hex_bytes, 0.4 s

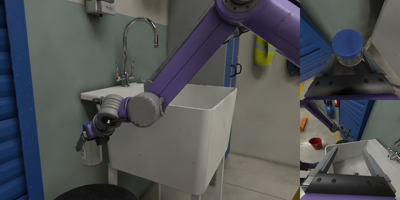R 246 -41 977, -74 39 -54, -61 -6 79, 80. L -207 314 712, -45 67 58, 79 0 61, 67. Camera 491, 0 21 98, 100 -1 0

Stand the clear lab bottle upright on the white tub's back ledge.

800800800800800800000BB89695F37D680483A480
